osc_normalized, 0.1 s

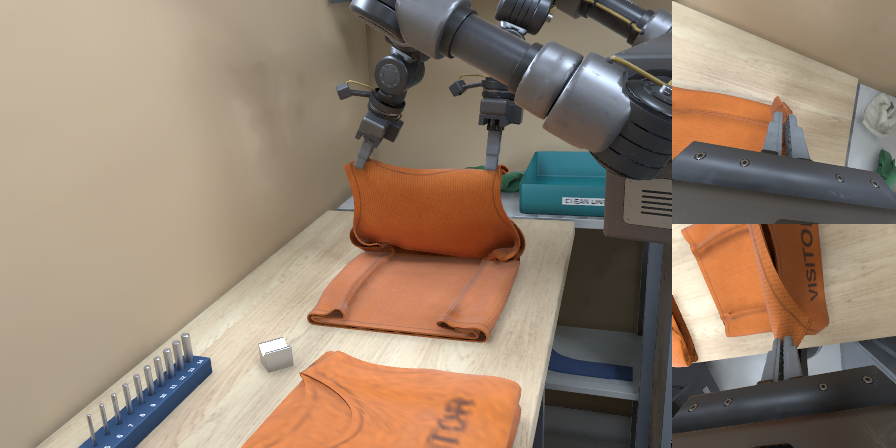R 390 6 1141, 6 15 -99, 26 -96 -13, 3. L 638 79 1144, 52 -5 -86, 26 -94 21, 7. Base. Camera -156 1175 1470, 59 -74 -32, -80 -60 -8

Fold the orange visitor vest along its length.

[-0.016, 0.060, -0.053, -0.005, 0.004, 0.000, 0.99, -0.016, 0.059, -0.054, 0.001, 0.015, 0.000, 0.88, 0.000, 0.000, 0.000]
